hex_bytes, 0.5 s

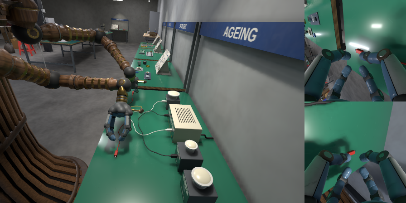R -133 514 547, 0 71 -71, -71 -50 -50, 37, tips 0 -29 179, 29 0 178, 0 28 178, -29 0 179. L -133 514 1170, -1 71 71, 71 50 -49, 38, tips 0 29 179, 29 0 178, 0 -28 179, -28 0 178. Camera 586, 4 48 88, 100 -8 0

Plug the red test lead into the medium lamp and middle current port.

80B7EEAC380C7EF81FCEC80080080080080080080080080080080080080081FAB9800800800CE6800800800800800800800800800800800800
